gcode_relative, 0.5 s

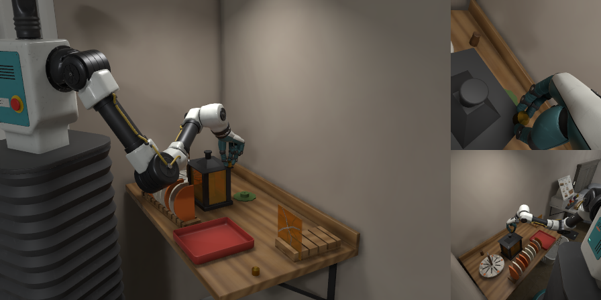R 461 -375 170, 0 1 -100, 99 -15 0, 14, tips 15 32 124, 24 62 125, 6 61 125, -10 41 58, -21 39 53. Base. Camera -804 -1035 666, 84 45 -30, 47 -88 -1

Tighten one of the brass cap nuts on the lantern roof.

G91 G1 X0.4 Y0.0 Z0.4 A0.0 B0.1 C-52.9 S0.0
M100 (ring) 0.2 1.4 -2.0
M100 (little) -0.4 1.1 -1.3
